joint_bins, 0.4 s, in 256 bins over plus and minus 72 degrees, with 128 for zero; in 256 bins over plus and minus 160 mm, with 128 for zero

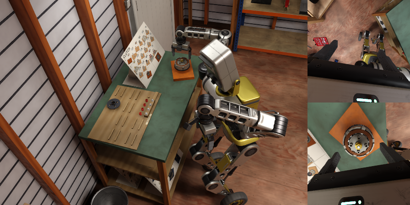R joints 83 139 -83 106 96 -92 99, 70 -602 147, -1 1 -100, -75 66 1, 110. L joints 7 143 28 94 -31 109 -154, 283 287 466, 0 0 -100, 0 -100 0, 110. Torso joints 367. Base. Camera 595 954 1527, -12 -65 -75, -95 28 -10

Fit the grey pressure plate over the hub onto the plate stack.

126 124 131 127 130 126 133 162 128 128 128 128 128 128 128 255 128 128 128 128
